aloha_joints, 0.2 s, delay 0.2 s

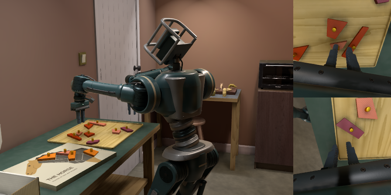R joints 99 20 -100 95 98 -83 125, 446 -38 120, 0 -1 -100, 78 62 -1, 22. L joints 101 35 -113 70 -76 78 -134, 572 258 100, 0 0 -100, -25 97 0, 22. Torso joints 425. Base. Camera -1110 1218 616, 73 -65 -20, -67 -75 -2
[1.762, 0.620, -1.964, 1.222, -1.326, 1.366, -2.345, 0.20, 1.723, 0.353, -1.739, 1.661, 1.706, -1.450, 2.183, 0.20, 0.425, 0.000, 0.000, 0.000]

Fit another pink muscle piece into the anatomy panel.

[1.661, 0.499, -1.947, 0.968, -1.313, 1.340, -2.411, 0.20, 1.641, 0.233, -1.802, 1.509, 1.651, -1.358, 2.251, 0.20, 0.425, 0.000, 0.000, 0.000]
